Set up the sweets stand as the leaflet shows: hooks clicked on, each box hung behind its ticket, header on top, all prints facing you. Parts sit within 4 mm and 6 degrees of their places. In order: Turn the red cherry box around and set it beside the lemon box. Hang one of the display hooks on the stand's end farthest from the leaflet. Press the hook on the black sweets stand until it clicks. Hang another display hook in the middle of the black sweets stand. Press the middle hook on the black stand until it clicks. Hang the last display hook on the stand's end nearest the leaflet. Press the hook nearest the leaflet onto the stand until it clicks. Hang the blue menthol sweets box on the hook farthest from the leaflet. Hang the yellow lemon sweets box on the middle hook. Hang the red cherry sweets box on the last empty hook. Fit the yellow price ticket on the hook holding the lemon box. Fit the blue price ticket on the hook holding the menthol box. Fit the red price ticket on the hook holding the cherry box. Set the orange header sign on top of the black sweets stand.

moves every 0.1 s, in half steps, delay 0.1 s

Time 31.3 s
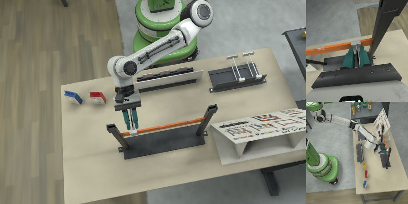C568 R469711312514562423402500482019e530669405

R504464475
R506484472
R505504476
R503516487
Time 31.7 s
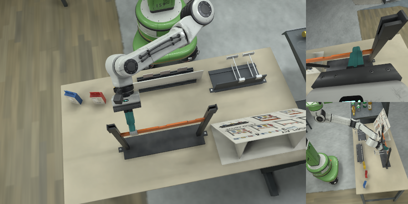C568 R470704307514562423402500482000e529665403

R501520496
R500524500
R500530503
R500532503
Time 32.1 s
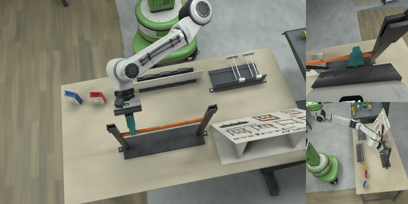C568 R470706305514561422402499482000e528665403

hold
hold
hold
R501508508506500499515
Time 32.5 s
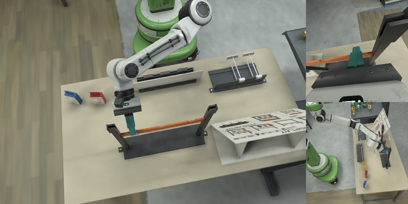C568 R470706305514560421402499482000e528666403

R500490513
R497488523
R495490536
R495500529
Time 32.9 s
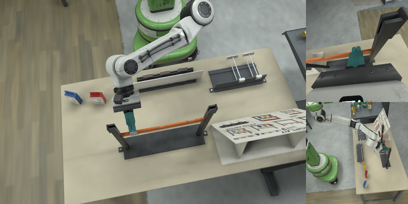C568 R470705309514562423402500482006e529666403

hold
hold
hold
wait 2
R499518502
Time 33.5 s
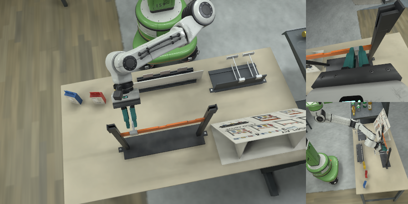C568 R469705312514562423402500482015e531667404

R499536502
R499542504
R499534504502500501500
R500522503
